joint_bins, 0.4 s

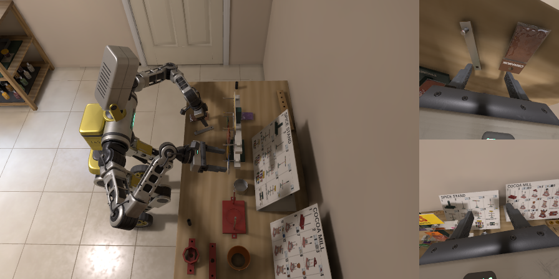R joints 119 68 -81 113 65 -70 -138, 524 -300 423, 93 1 -36, 5 -99 11, 72. L joints 58 47 -62 119 57 -95 68, 440 175 51, 31 -2 -95, -9 100 -5, 72. Torso joints 280. Base. Camera 509 -838 1402, -3 54 -84, 100 0 -4

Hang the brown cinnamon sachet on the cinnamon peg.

128 128 128 128 128 128 128 168 127 148 140 124 182 104 116 168 128 128 128 128
